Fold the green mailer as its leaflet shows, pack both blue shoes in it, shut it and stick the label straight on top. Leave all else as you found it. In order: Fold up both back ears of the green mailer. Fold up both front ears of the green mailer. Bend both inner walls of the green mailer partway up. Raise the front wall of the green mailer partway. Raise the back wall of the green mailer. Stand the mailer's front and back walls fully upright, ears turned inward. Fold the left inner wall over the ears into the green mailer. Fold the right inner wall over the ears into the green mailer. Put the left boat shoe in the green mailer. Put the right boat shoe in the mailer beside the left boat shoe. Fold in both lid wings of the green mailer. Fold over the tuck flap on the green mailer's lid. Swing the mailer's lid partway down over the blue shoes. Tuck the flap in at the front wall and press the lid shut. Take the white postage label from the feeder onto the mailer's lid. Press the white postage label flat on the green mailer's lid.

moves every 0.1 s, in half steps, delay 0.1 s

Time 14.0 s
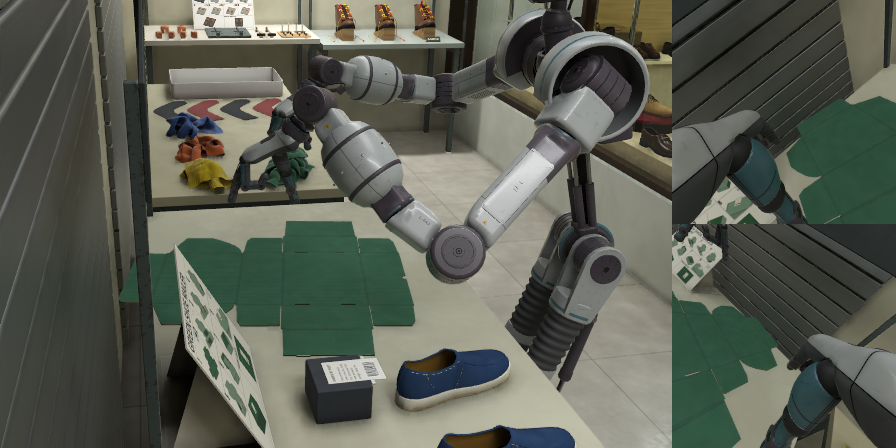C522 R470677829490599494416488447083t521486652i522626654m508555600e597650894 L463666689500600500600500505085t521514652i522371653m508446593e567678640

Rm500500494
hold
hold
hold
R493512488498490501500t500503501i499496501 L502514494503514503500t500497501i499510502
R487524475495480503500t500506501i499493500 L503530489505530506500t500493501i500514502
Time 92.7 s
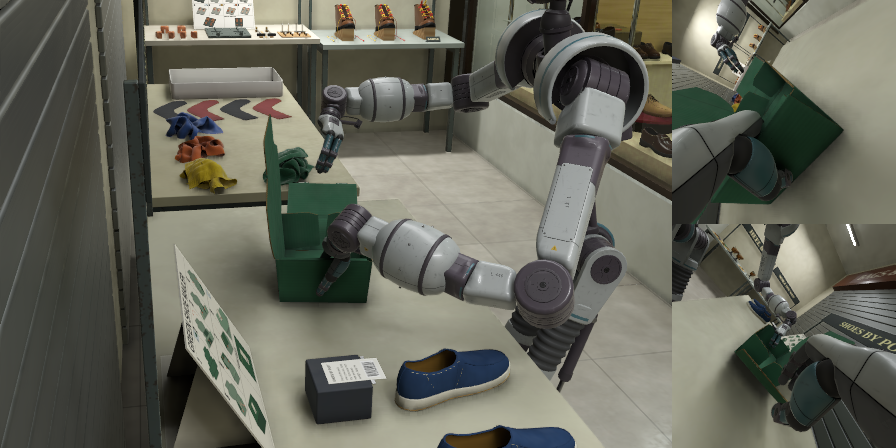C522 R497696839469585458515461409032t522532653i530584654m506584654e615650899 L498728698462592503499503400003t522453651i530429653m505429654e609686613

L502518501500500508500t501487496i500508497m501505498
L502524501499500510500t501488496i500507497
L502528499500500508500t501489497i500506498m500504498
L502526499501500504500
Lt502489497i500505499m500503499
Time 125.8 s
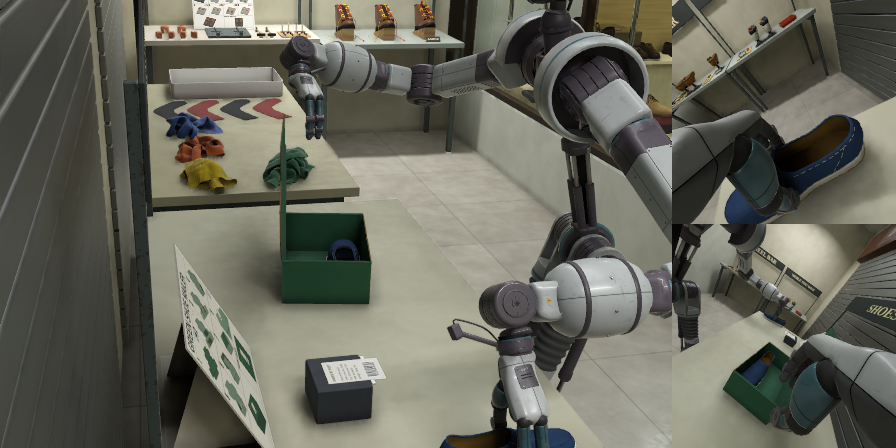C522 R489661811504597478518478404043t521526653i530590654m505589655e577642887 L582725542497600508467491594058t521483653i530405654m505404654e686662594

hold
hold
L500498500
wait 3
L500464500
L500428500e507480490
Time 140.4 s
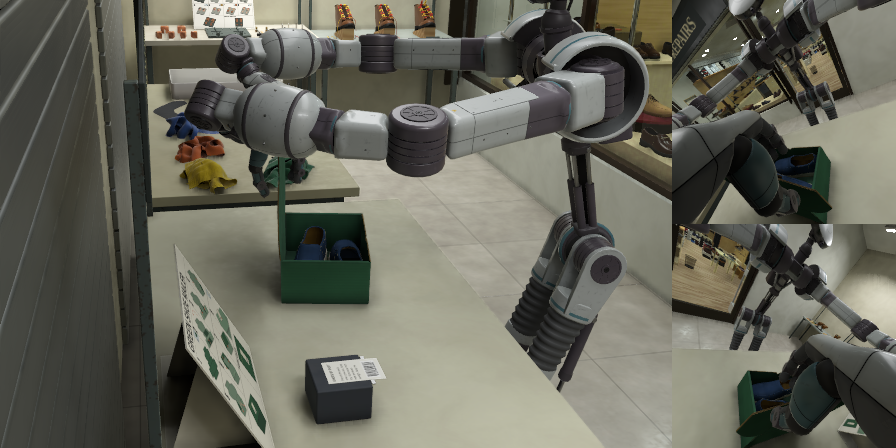C522 R470656792519597488581478446043t521526653i530590654m505589655e536612853 L473656682518597513422522441060t521483653i530402654m506402654e542611627

R500568500500508500500 L499568502500492500500t500497500i500505500m500504500
R502546499500520500500 L503546505500480500500t500497500m500504500
R506518495499532502500 L507520504500468500500
R510504495499538502500 L509504505501462502500t500501500m500499500
R512500495498538501500 L511500505502462501500t501492499i500506499m500502500
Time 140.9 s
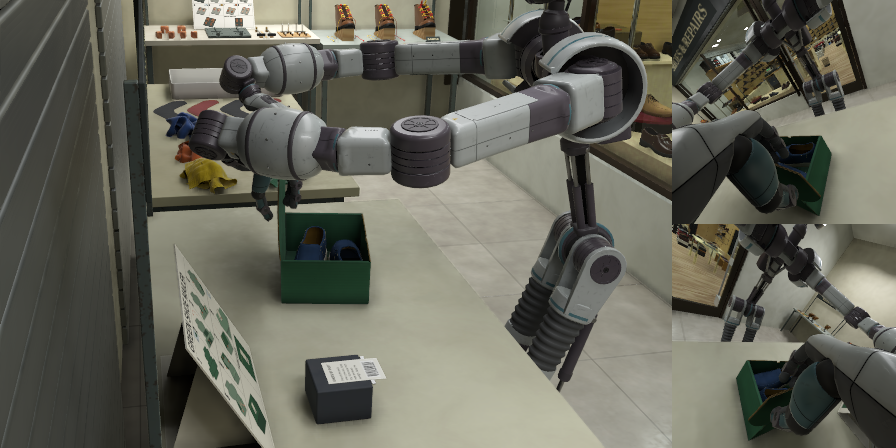C522 R470670792517597485572477435043t521526653i530590654m505589655e539617857 L473669683517597515431522431046t521476653i530410654m506410654e545616623

R512500495496540499500 L511500503504462499500t500499500i500500501m499500500
R513502498497540497500 L512500502504460499500t500496500i500502500
R515498498496540499500 L514500502504460499500t500502501i500497501
R517496499494538498500m500501500 L518498501506460500500m500500501
R521496498492538498500 L522498503506462500500i500498500
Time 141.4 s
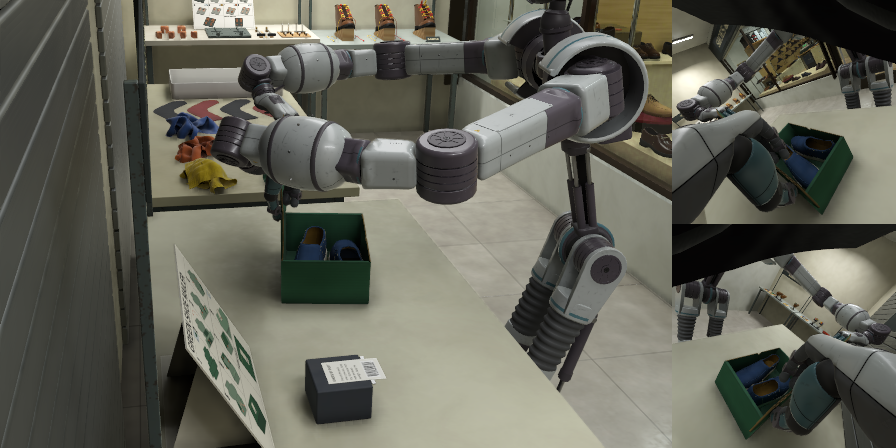C522 R473670790512597479545476414044t521525653i530590654m506590655e550620871 L476669684510597521459523412042t521473653i530412655m506409654e556619609

R524498497492540498500 L524498505507462498500
R525498495494540500500m500500499 L523498507509460499500m500501500
R525498493492540500500t503502499m500499499 L525500508508460500500e564500446
R528498490492538500500 L528500511508462500500t503498500e566496447
R532498485490538499500t504503500 L531500516510462501500m500502499e565498451
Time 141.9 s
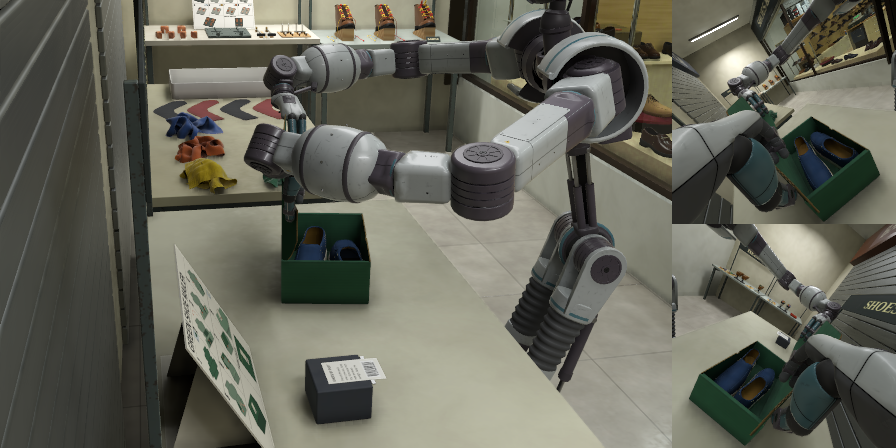C522 R478670789504596472514472405046t519524653i530590654m506591654e564621884 L481669686503596527491528404045t520476653i530410655m506409655e571621596

R536500479489540501500t503504500 L533500521512462502500t504497500e568500454
R534496477489540503500t502509500i500496500m500498500 L534498525512462502500
R531496474489538503500t501514498i500493499m500497499 L531496528512462502500
R525502472489538501500i500493499m500496499e545486530 L527502529511462503500t502496499
R519500472491538501500i500495499e535480523 L517500528509462505500t502495499m500499500
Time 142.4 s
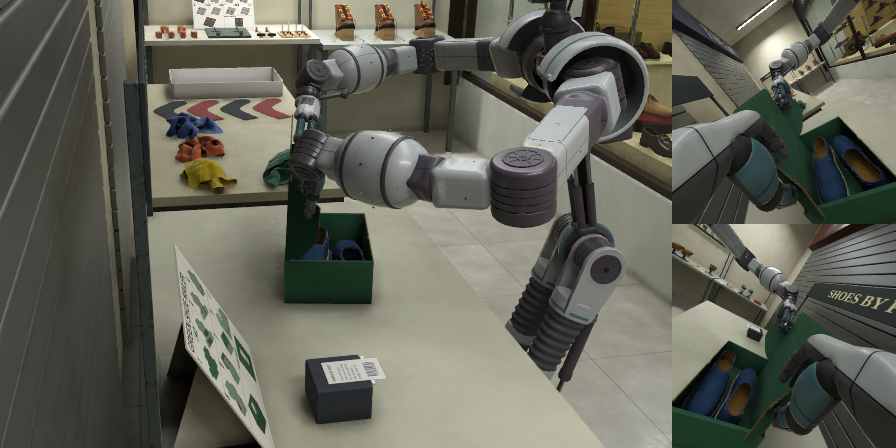C522 R486669784493594465481465408039t521528653i530587654m506589654e580620896 L488669692492594534523535409045t522476654i530410655m506411654e586620585

R514500473493538504500t501495501i500505501m500501501e532478520 L513500527507462504500t501495499
R510498474493536504500t501491501i500507501m500504501e523476515 L509498526507464504500
R509500476493534504500t501490501 L507500525507466504500
R506502479495530503500t501494501 L504500522505470504500
R504500480497524503500t502497501 L502498520505476504500t500496500e501480498
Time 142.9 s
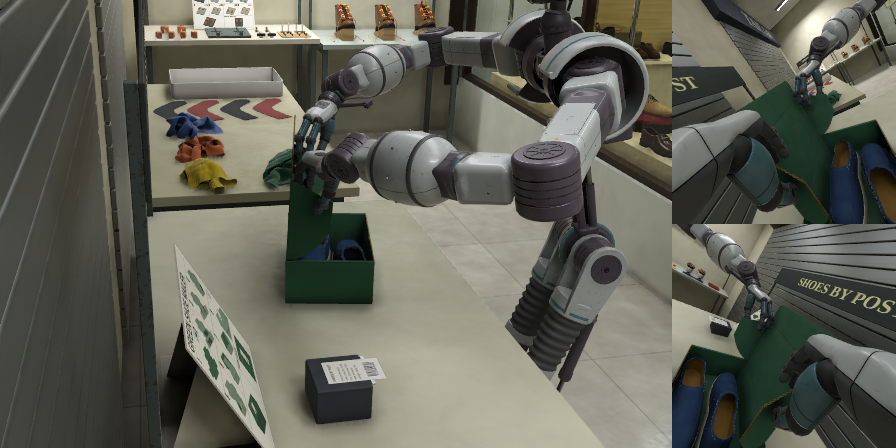C522 R489669777479591464454458422043t520525653i530589654m506590654e586614900 L491669698477591535550541424044t522474653i530410655m506410654e593615580

R501502482497520503500 L503500518503480503500
R501502482497520503500t503501500 L501500519503478503500
R499502481497524503500t503502500 L500500521503474503500
R498500479497528503500t503503500 L496498520503472505500
R495498475496534505500 L494498521503468505500t502498500
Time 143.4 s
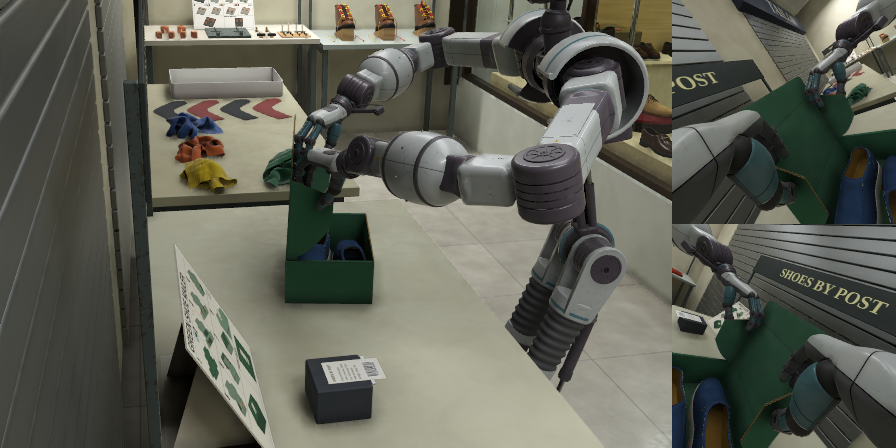C522 R490669772470589466440455434047t520522654i530590654m506590654e587616900 L492669704468589532563545437042t521472653i530410655m506410654e594618580

R491500474498538508500t503503500e494586477 L491498524504464507500t502499500e491576524
R489500474498540508500t503503499e487590469 L489500528504460507500e482576532
R489500476496540507500 L487498528504460507500t502500500
R489498482498530506500t503503499 L488498519502470507500
Rt503503500 Lt502500500
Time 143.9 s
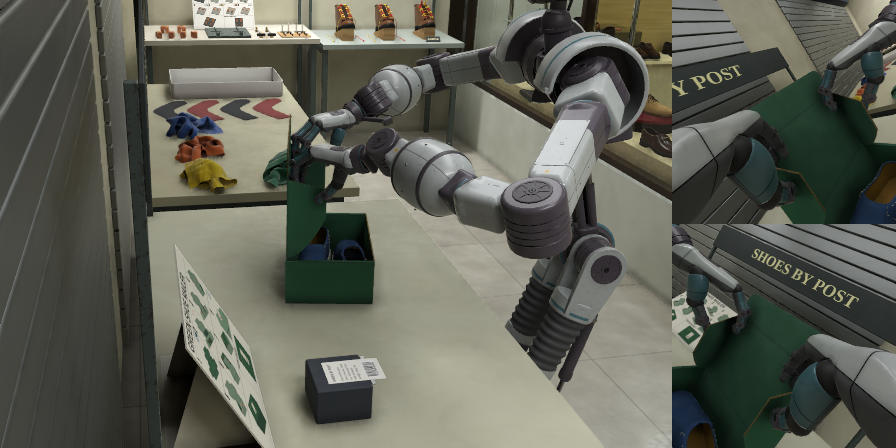C522 R488668766457586474425450457044t521525653i530590654m506590654e585636894 L489668710456586524577550461042t521472653i530410655m506410654e591636587

R496500499501506502500
Lt502501500
Rt501501500
R498500501500500500500
hold
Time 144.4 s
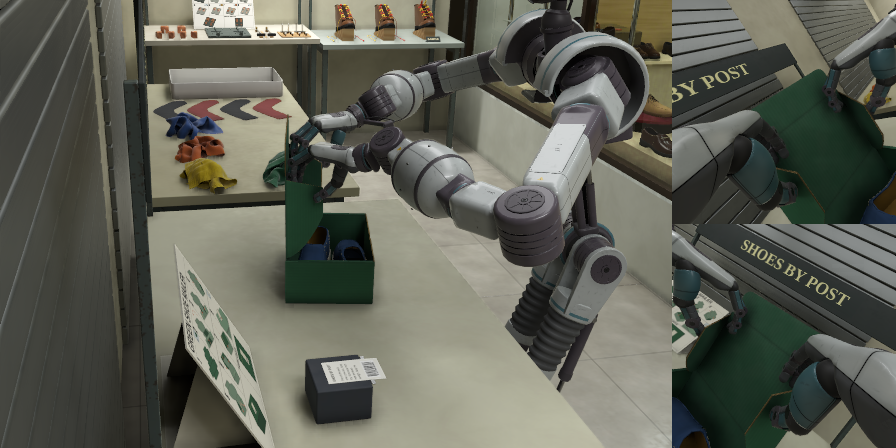C522 R487668765454586477423448462043t523527653i530590654m506590654e584639892 L489668710453586521578552465043t522473653i530410655m506410654e590639589

Rt500500501
R498500499 Lt501500500
hold
Lt501501500
Rt499501500
hold
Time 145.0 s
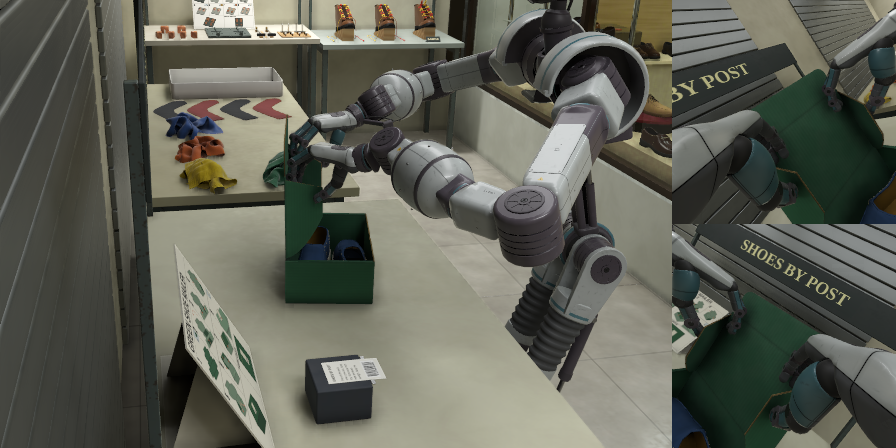C522 R487668765454586477423449462043t522526654i530590654m506590654e584639892 L488668710453586521578552465044t522474653i530410655m506410654e590639589

Lt501500500
Rt500500499 Lt500499500
R501500502500496500500t500498499i500502500m500501500 L501502498501504498500t500502500i500497500m500497500
R504502514501482496500t500494499i500505500m500505500 L503502489499516498500t500505500i500496500m500496500
R505500525504468495500t501492499i500506500m500506500 L506502479497526495500m500496500
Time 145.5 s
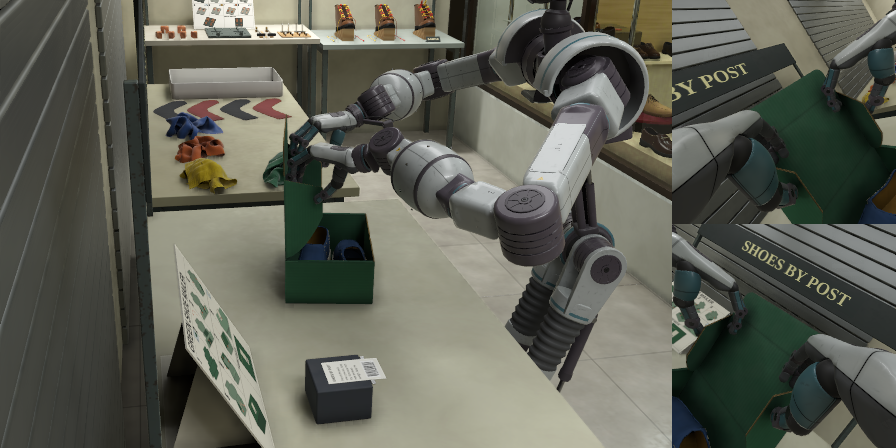C522 R487668765455586476424449460045t521525653i530591654m506591654e584639892 L489668710454586522578551463046t521475653i530409655m506409654e590639588

R505492533504462495500t501493500 L506498473495532494500t501504500
R502486534504464493500t501495500 L506494475495532494500
R496474532502470492500 L500486473497528495500
R493466531502474494500t501500500 L495480474497524495500e505440483
R491458529504480495500 L494472473497520495500t500499500e502442486
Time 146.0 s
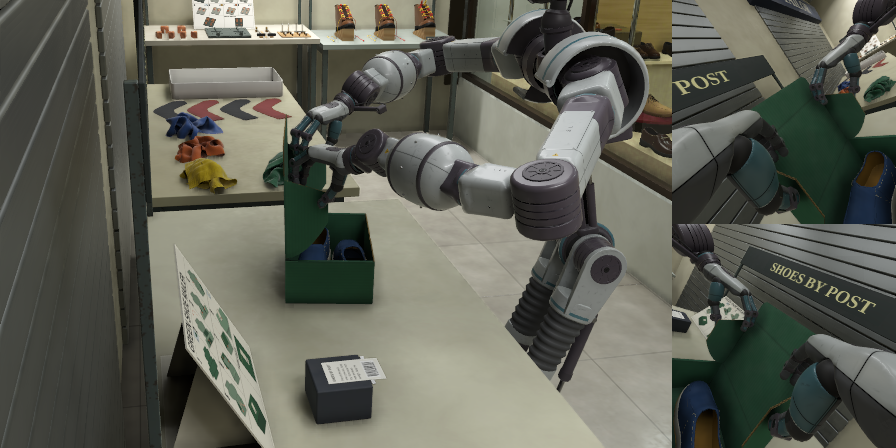C522 R488665773467589468437454437059t521516653i530596654m506596654e588621900 L490667704464588529567547443055t522481653i530406655m506406654e594624582

R491432529504490495500t501502501e503442509 L492452470497516495500t500498500e503442489
R494406521504500495500t501503501 L490428465496512493500e505442489
R502400501503516497500t500503500e499480502 L491428462498502487500t500497500e507452492
R513416479501528496500e485504493 L493448460499494481500t500498500e506466494
R511428464500536500500 L494472458501486477500t500499500
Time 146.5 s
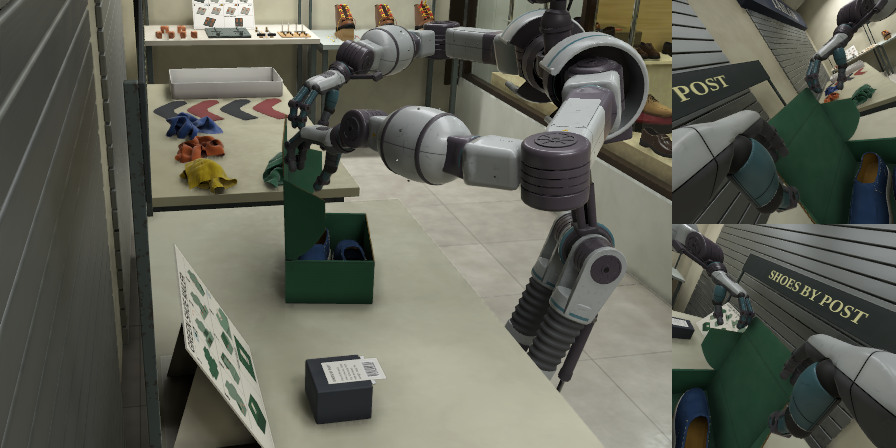C522 R488645777470591471435458436056t522519653i530596654m506596654e589609902 L489653696473591530565540436052t522479653i530406655m506406654e596610579

R503432457499540502500 L493488456500482473500
R493448448501540502500 L490504457502480471500
R483460440502540501500 L485510460504480474500
R475476432502540501500 L476520463509480478500
R468488426501540502500 L468528467514478481500
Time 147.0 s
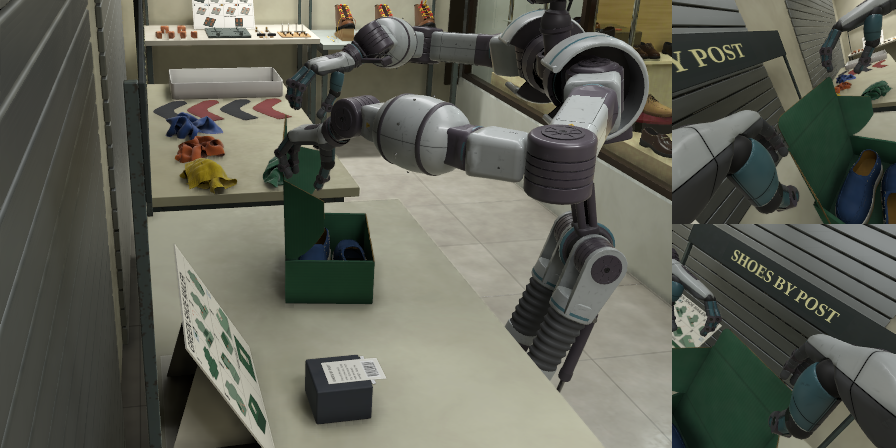C522 R486631765462591482417458462056t522520653i530596654m506596654e574612893 L487652685490595530582525448052t522478653i530406655m506406654e597607578

R465494422501540502500e384514394 L460540473517476484500
R463494422502538501500e389506385 L454546478520476489500
R466494427502536501500e399502384 L455544482521478492500
R472500433502534501500e415504388 L460542486519480493500
R482500457501522502500e445500425 L475526492511488497500
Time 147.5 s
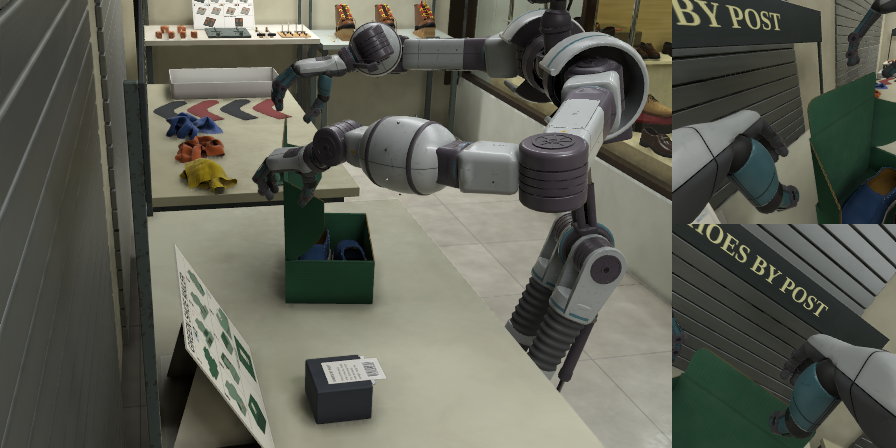C522 R477629747459591495409459492056t522520653i530596654m506596654e546615867 L476662679494589544593521470052t522478653i530406655m506406654e595611579

R493498481e477498466
hold
R503498505500500500500
hold
hold
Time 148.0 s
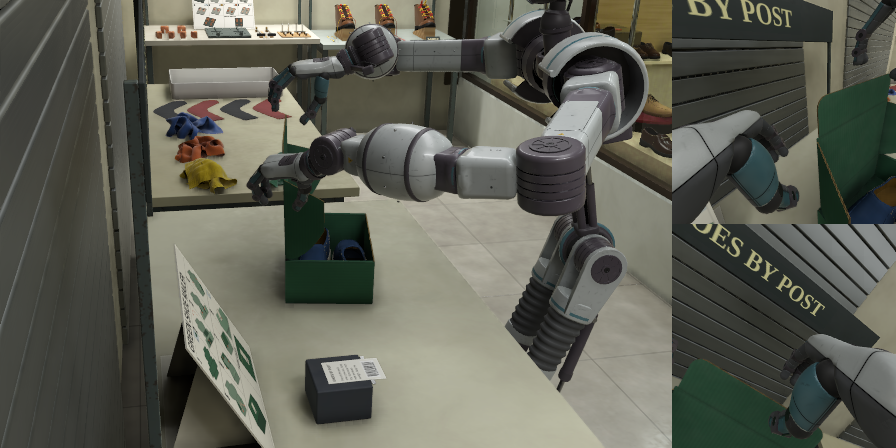C522 R476628744458591499409458498056t522520653i530596654m506596654e539615857 L474663679493588547594521474052t522478653i530406655m506406654e594612579

hold
R497502497
R497502497 L500500500
L500500500
R501500498
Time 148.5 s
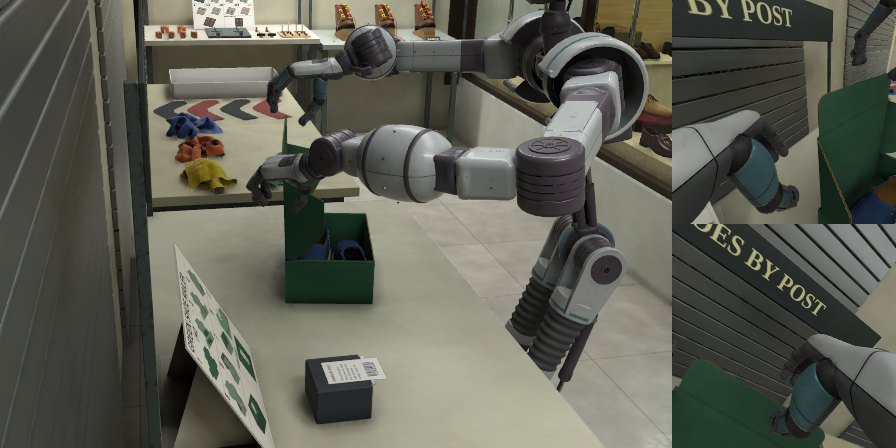C522 R475629743458591499409458498056t522520653i530596654m506596654e539615857 L474664679493588547594521474052t522478653i530406655m506406654e594613579

hold
hold
R494528500500500515500
R489556503500500529500
R487576502499500537500e523560515
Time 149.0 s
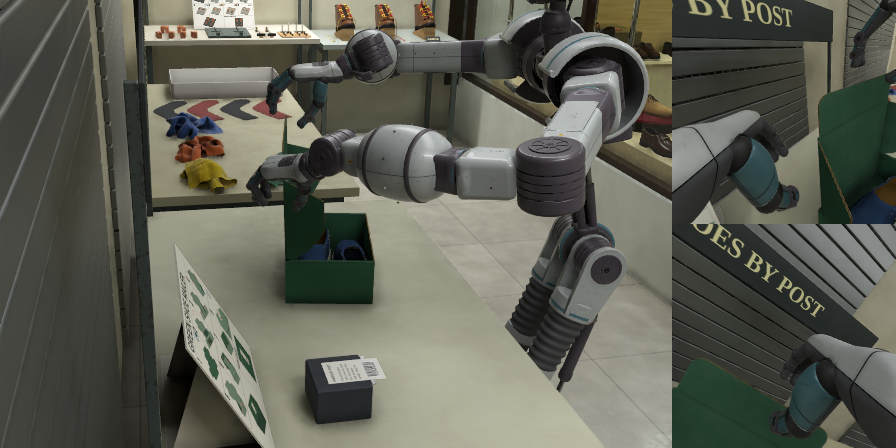C522 R474632742452588499412452498056t522520653i530596654m506597654e539617857 L474664679493588547594521474052t522478653i530406655m506406654e594612580

R485574502499500539500e524560511
R485576500499500539500e525564508
R487576500499500539500e525566506
R494554500498500541500e520556502
R500530500500500542500e516544501
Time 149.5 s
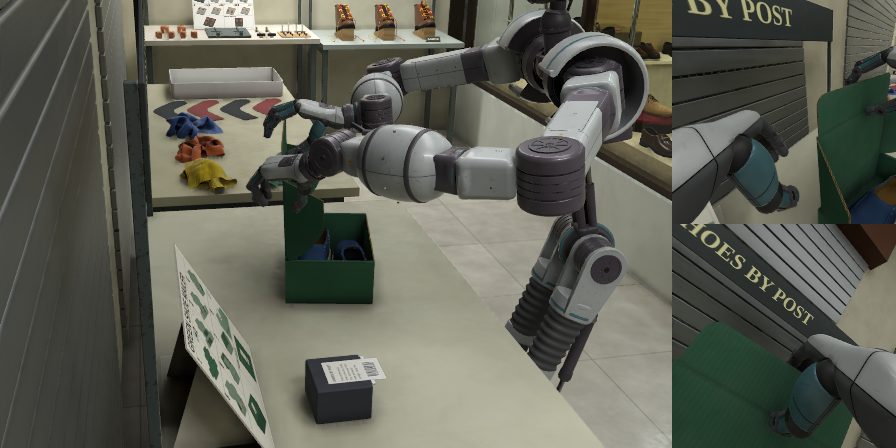C522 R470650743426567498433426499056t522520653i530596654m506597654e545633860 L474664679493588547594521474052t522478653i530406655m506406654e594612580

R506512500500500542500e513538498
R508506500499500539500e512534495
R508508500499500539500e510532495
R510508501500500542500t500505500i500497500m500499500e509530492
R511508499500500542500t500510500i500493500m500497500e507530490 L498500499
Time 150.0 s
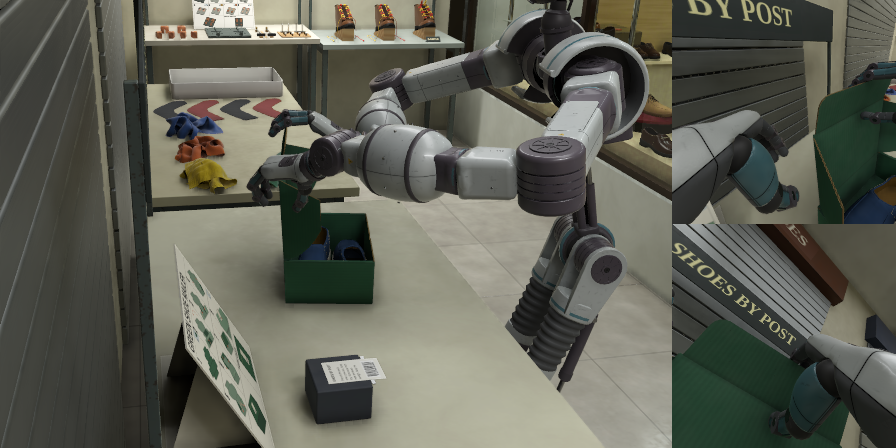C522 R471651743407537498463407500058t522519653i530598654m506597654e548642859 L474664679493588547594521474052t522478653i530406655m506406654e594613580

R511510499499500544500t501515498i500490499m500496499e506530487
R511510499499500544500e503528484
R510510501499500544500t500509499m500497500e501526482
R510510501499500544500t500503500i500497500e498524479
R513512500499500539500t500499501i500499501m500500501e496522478
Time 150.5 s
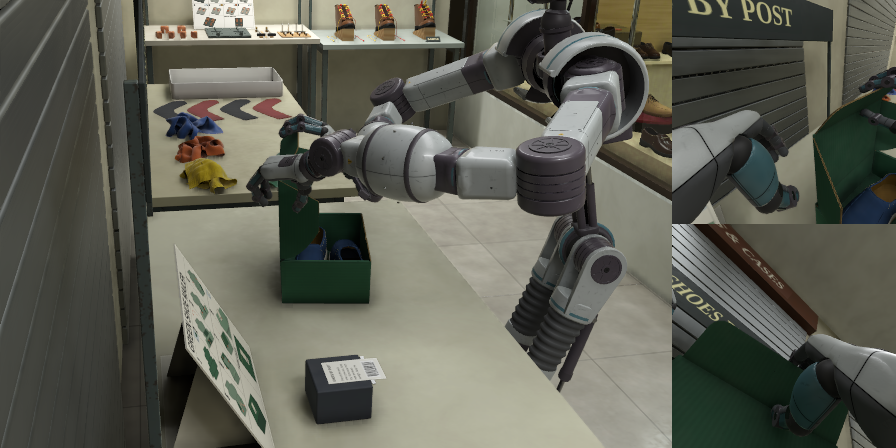C522 R475651743400503497497400500042t522529652i530591654m506592654e550649856 L474664679493588547594521474052t522478653i530406655m506406654e594612580

R527536500501500519500t500498501i500500501e506526487
R539556501502500494500t500496501i499500500e518528501
R539558501501500475500t499494501i500497500m500501500e522522511
R527544502502500465500t500493500i500499500m500504500e516510515
R518528501501500461500e513500519
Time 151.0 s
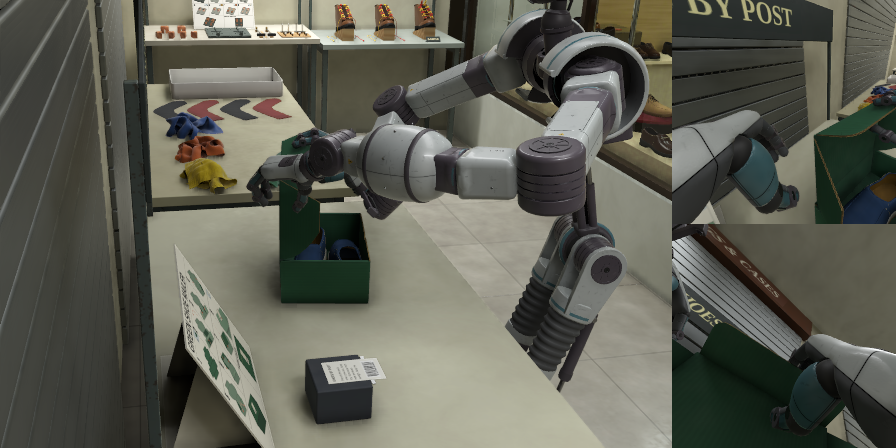C522 R483660743400503497497400500051t521524653i530596655m506595655e552655855 L474664679493588547594521474052t522478653i530406655m506406654e594612580

R515518500501500461500e509494517
R515514500501500461500e505490516
R512512502502500459500i500495499e504488514
R508514500503500457500i500494499m500495499e502488513
R506514500502500459500i500493499m500494499e499484510
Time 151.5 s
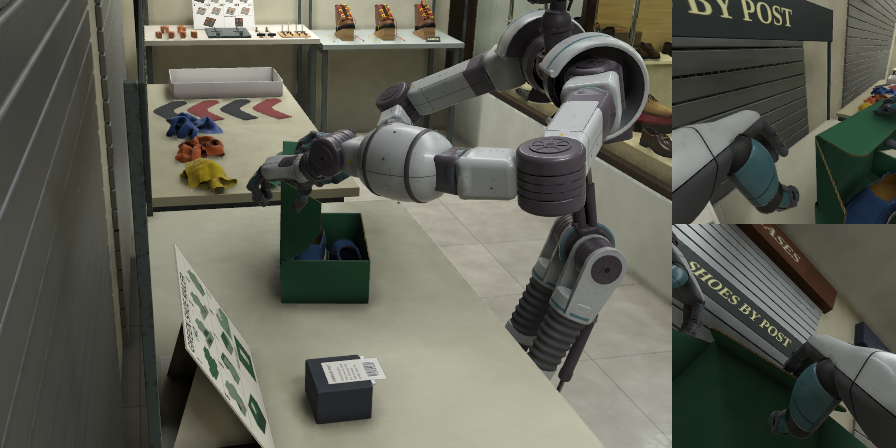C522 R487665743407536497464407499059t522520653i530599655m506600655e554653859 L474664679493588547594521474052t522478653i530406655m506406654e594613580

R502518499502500459500m500494499e496484507
R498518499501500461500i500493499m500493499e494484505
R496516501500500471500m500491499
Ri500496500
Rm500493499
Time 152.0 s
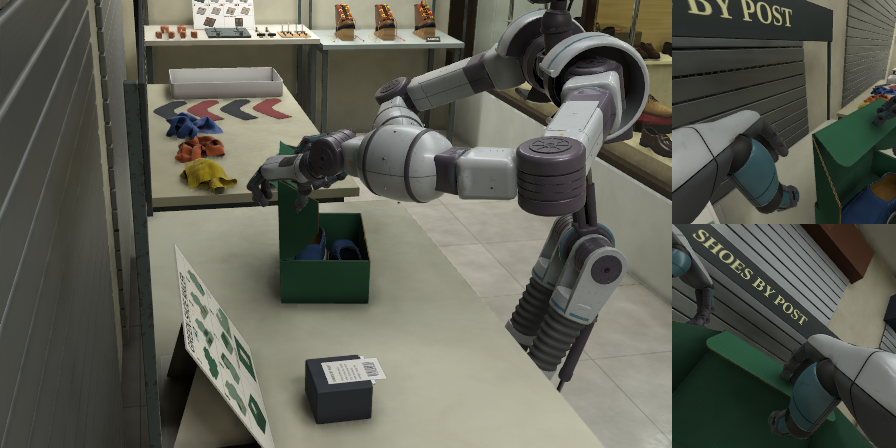C522 R488668743421561498439421499055t522520653i530593654m506597654e554649861 L474664679493588547594521474052t522478653i530406655m506406654e594613580

Rm500494500
R502502501t500501500m500496500
R525488501498498493500t500502500m500499500
R549474502496496486500i500502500e505486516
R570458509493494481500e507478525
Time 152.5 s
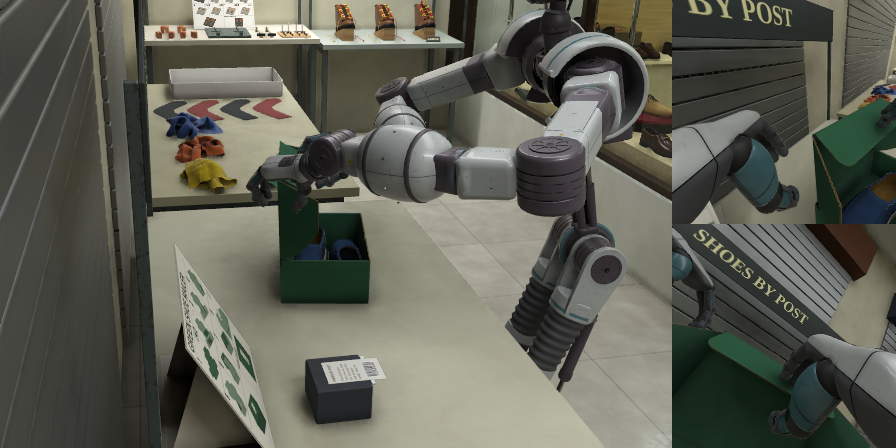C522 R492667743423563496437422499052t522521653i530592654m506595654e554649861 L474664679493588547594521474052t522478653i530406655m506406654e594612580

R572452518492492479500m500499500e512470535
R529456542492492477500
R478460566492492477500
R457470587492492477500e569418603
R465480600492492477500e588416608
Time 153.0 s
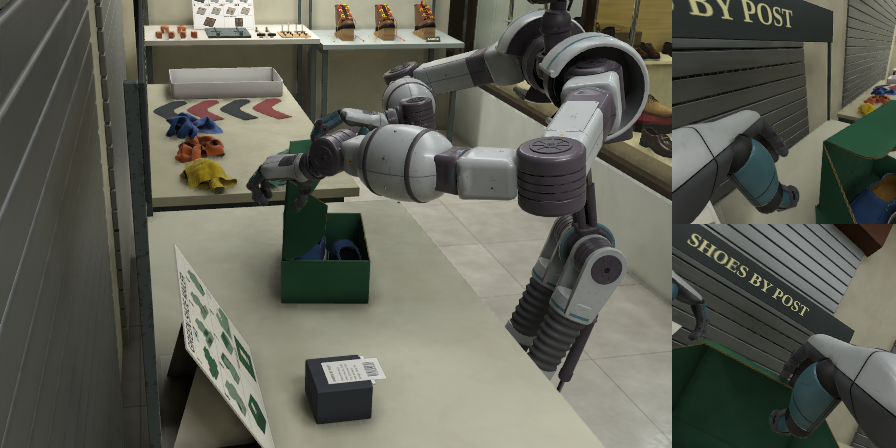C522 R499656753436576487424436499052t522522653i530594654m506594654e560639874 L474664678493588547594521474052t522478653i530406655m506406654e594612579

R482486607490490478500e607416608
R498494608489488476500e624420602
R517500603489484474500e633422591
R525502597487482473500e634424574
R506510592488482471500
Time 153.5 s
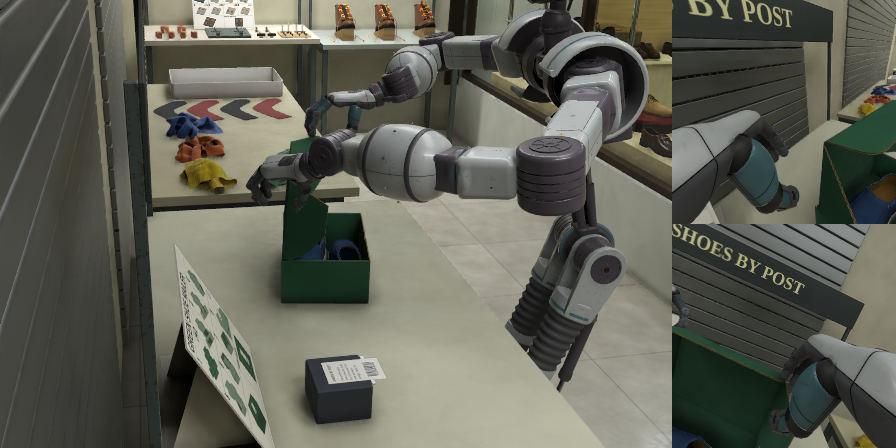C522 R498654779456586475412453494052t522522653i530595654m506594654e587618900 L474664679493588547594522474052t522478653i530406655m506406654e594612580

R476512587488480471500
R450512575487480473500
R438516560489480476500
R421522534489480480500
R405526511488478486500
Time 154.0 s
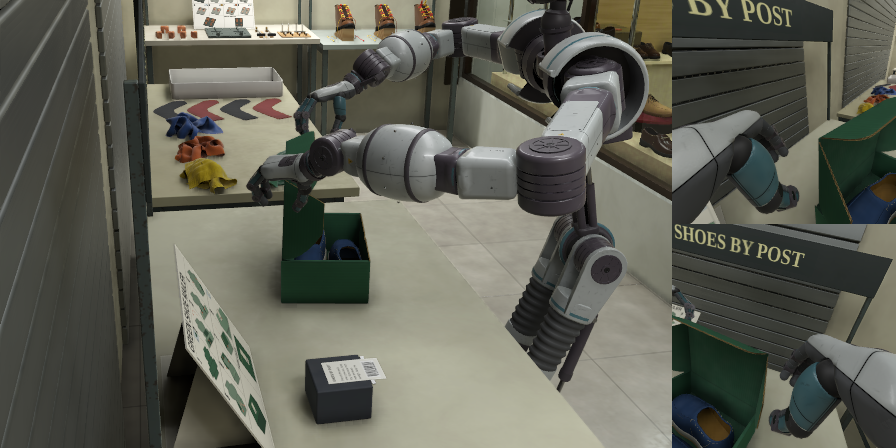C522 R491658797482590461405473481052t522522653i530594654m506594654e605608908 L474664679493588547594521474052t522478653i530406655m506406654e594612580

R408528493489480488500e421512470
R422524489492484493500e430510470
R453514490495490496500
R482508497
R500500500
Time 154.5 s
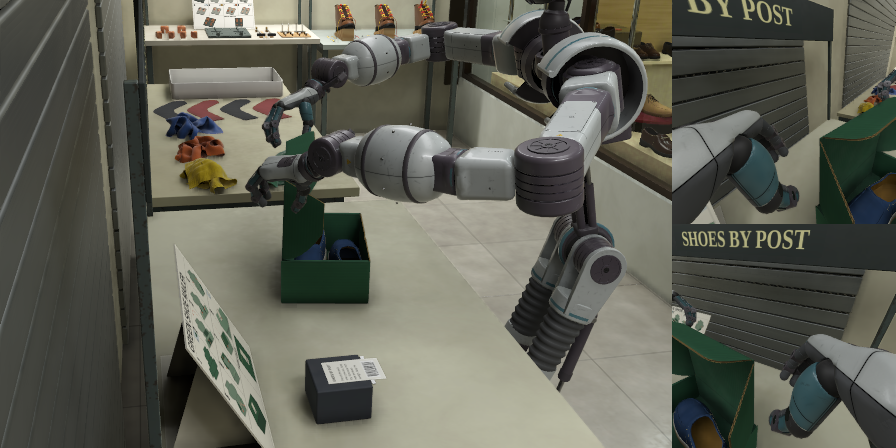C522 R473664796496588452407479469052t522522653i530594654m506594654e589610902 L474664679493588547594521474052t522478653i530406655m506406654e594613580

hold
hold
hold
hold
R501502502
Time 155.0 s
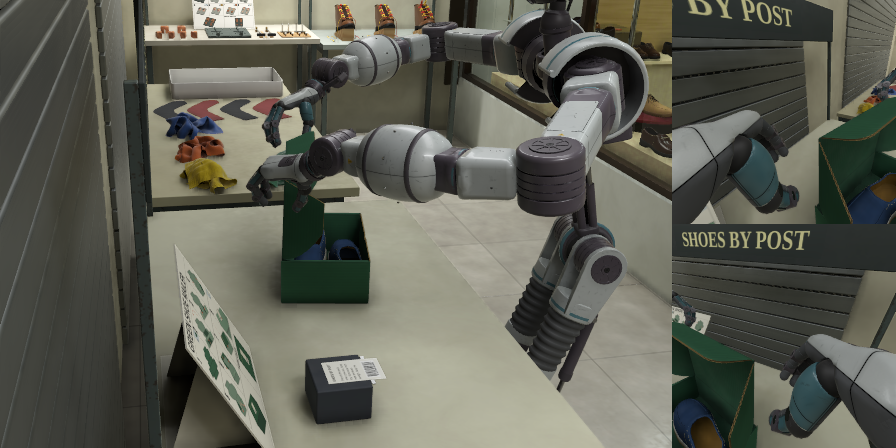C522 R473664796496588452407479470052t522522653i530594654m506594654e588610902 L474664679493588547594521474052t522478653i530406655m506406654e594613580

hold
hold
hold
hold
R498502472501498502500 L504502528499498502500
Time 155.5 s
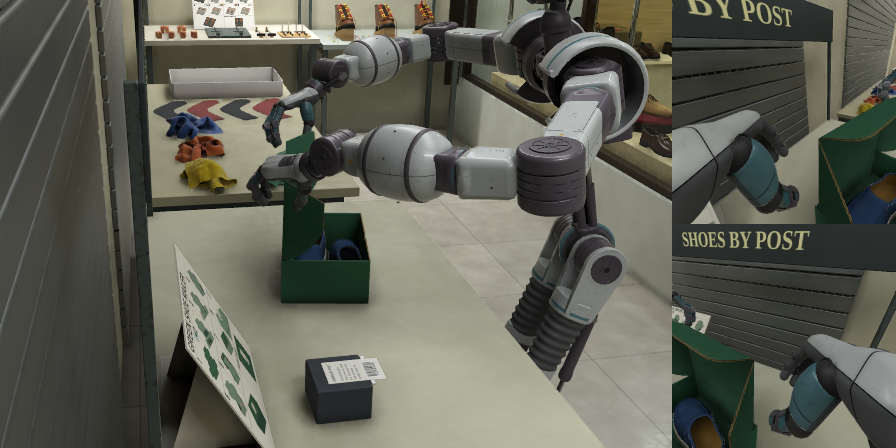C522 R473664796495588452407479470052t522522653i530594654m506594654e589610902 L474664679493588547594521474052t522478653i530406655m506406654e594613580

R498502443501498504500 L510502557
R499504427 L513504575501498504500e473506515
R501504429499500504500 L511504572501498504500
R508504438 L514504565
R520506450501500504500 L518506551499500504500
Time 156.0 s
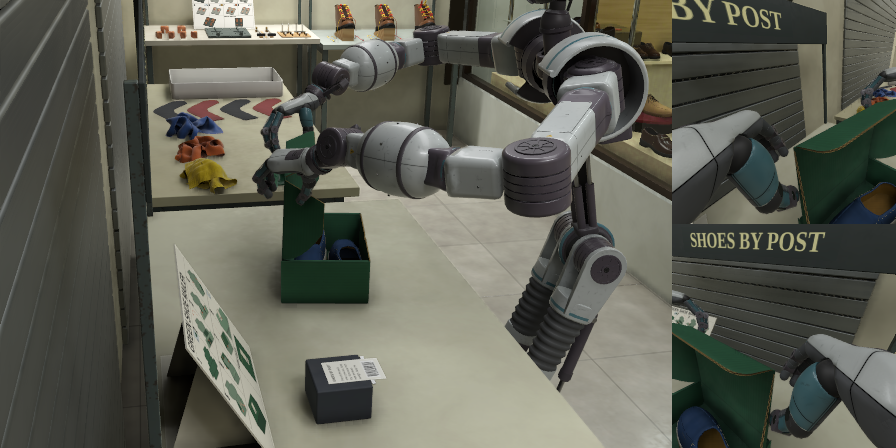C522 R473665781493588452408476469052t521522653i530594654m506594654e582613898 L476665694490588547594524476052t522478653i530406655m506406654e589614582

R540510470500500515500 L538510533500500515500
R560516489499500525500 L558516516499500523500
R565522501500500529500 L566522503500500529500
R558520503500500529500 L560520503499500531500
R549528502500500529500e555534517 L551528503500500529500e557544486
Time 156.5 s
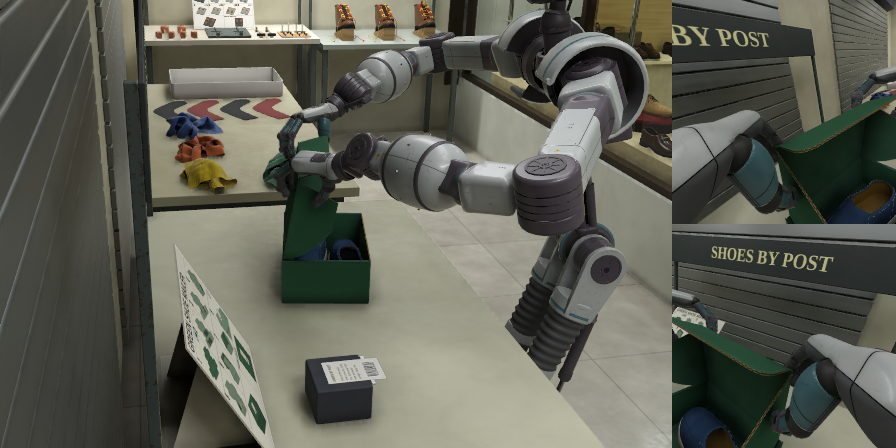C522 R484668776479585453413461469052t521522653i530594654m506594654e588619900 L487668699475586545589539475052t521478653i530406655m506406654e595621581

R545534503500500527500t501500501e554534514 L546534501498500527500e553540489
R539530501499500523500i500499501e545532511 L539532501499500525500e546534493
R525520501500500513500t501500501e525520506 L523520499e526522496
hold
L498502499
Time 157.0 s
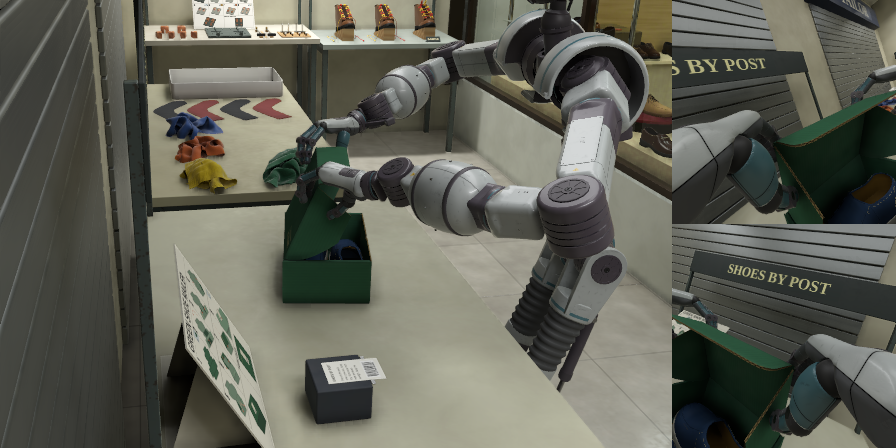C522 R493673777463580453422446469052t521522654i530595655m506594654e599626903 L496673699459580544580555475052t521478653i530405655m506406654e607630578

R498504501500500500500
hold
Rt501500499i500498499 Lt501500500
hold
hold
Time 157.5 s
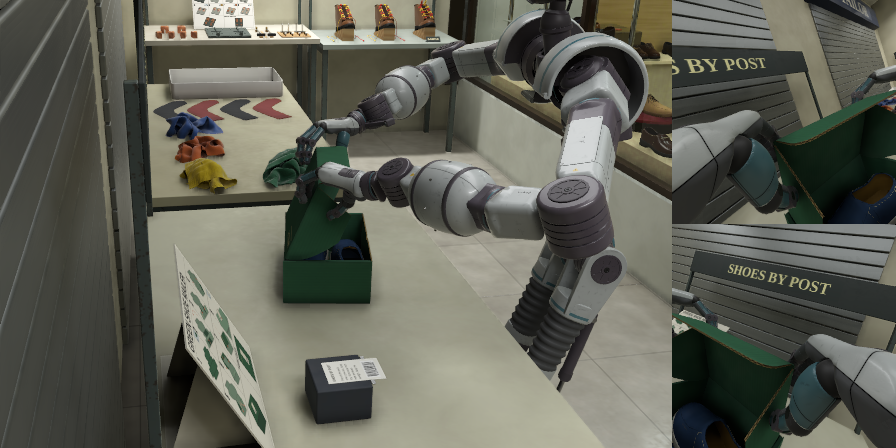C522 R493674777463580453422446469052t521522653i530595655m506594654e599626903 L496674699460580544580554475052t521478653i530405655m506406654e607631578

R500498500 L501500502i500502499
R500496500
Lt502500501i500502500
Rt502501500
hold
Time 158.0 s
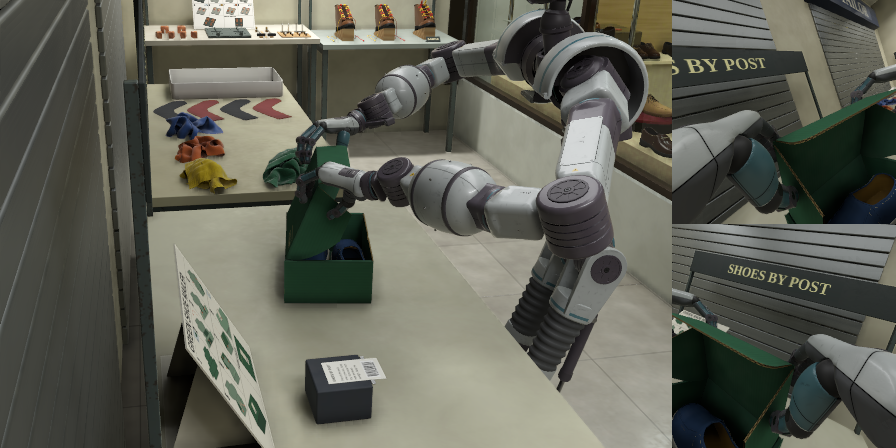C522 R493673777463580453422446469053t521521653i530594654m506594654e599626903 L496674700460580544580554475052t521478653i530406654m506406654e607631578

hold
R520514502500500506500 L520514502498500508500
R539528503502502515500t501502500 L539530501497498516500t501501500
R549542504504504520500e543534505 L550544501496498520500
R545546503504504522500e537534501 L544548499494496521500t500501499
